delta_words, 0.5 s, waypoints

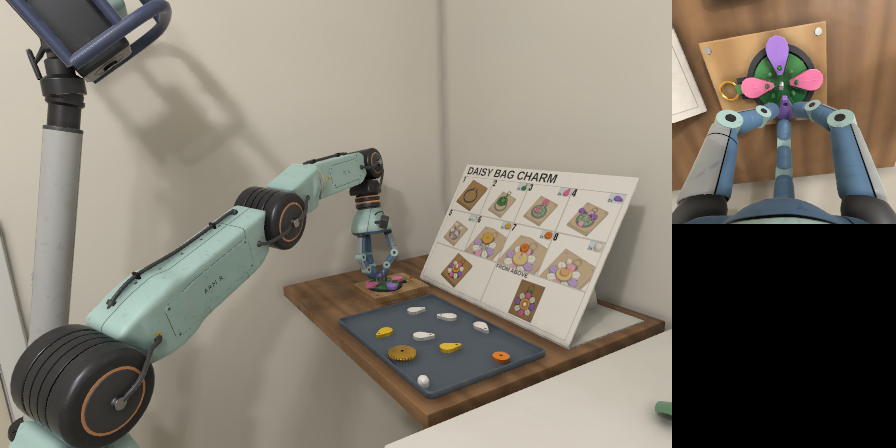R 71 350 1033, 6 98 -20, -97 10 22, 16, tips 0 -15 147, 16 10 146, -12 7 147. Base. Camera 390, -2 22 98, 100 7 0

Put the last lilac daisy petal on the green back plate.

R right 2 up 8 near 2 tipaway 10 ccw 2 tipleft 4 close 15t500505498i495496497m507496496 B500500500
